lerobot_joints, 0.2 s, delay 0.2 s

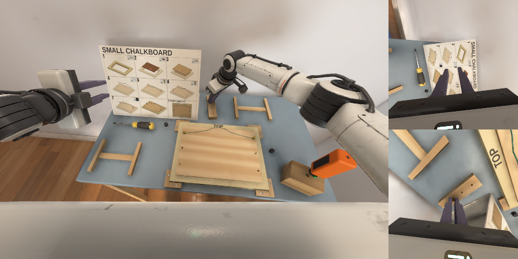R joints 73 11 -86 44 79 -61 -7, 662 -85 39, 24 19 -95, -64 77 -1, 8. L joints 23 74 -31 141 24 -66 -25, 501 296 251, 85 0 -52, 52 -1 85, 30. Torso joints 394. Base. Head 0 57. Camera 140 0 569, 55 0 -84, 0 -100 0
{"right_j1.pos": 72.9, "right_j2.pos": 10.9, "right_j3.pos": -85.6, "right_j4.pos": 43.6, "right_j5.pos": 79.4, "right_j6.pos": -60.9, "right_j7.pos": -7.3, "right_grip.pos": 6, "left_j1.pos": 22.9, "left_j2.pos": 74.4, "left_j3.pos": -31.2, "left_j4.pos": 140.6, "left_j5.pos": 23.7, "left_j6.pos": -66.0, "left_j7.pos": -24.8, "left_grip.pos": 23, "t1.pos": 393.7, "forward.pos": 0.0, "left.pos": 0.0, "turn_left.pos": 0.0, "pan.pos": 0.1, "tilt.pos": 56.9}

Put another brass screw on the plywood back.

{"right_j1.pos": 74.3, "right_j2.pos": 15.0, "right_j3.pos": -85.0, "right_j4.pos": 51.2, "right_j5.pos": 79.2, "right_j6.pos": -63.4, "right_j7.pos": -6.0, "right_grip.pos": 0, "left_j1.pos": 22.9, "left_j2.pos": 74.2, "left_j3.pos": -31.3, "left_j4.pos": 140.7, "left_j5.pos": 23.7, "left_j6.pos": -66.1, "left_j7.pos": -24.8, "left_grip.pos": 23, "t1.pos": 393.6, "forward.pos": -0.1, "left.pos": 0.0, "turn_left.pos": 0.0, "pan.pos": 0.1, "tilt.pos": 56.9}
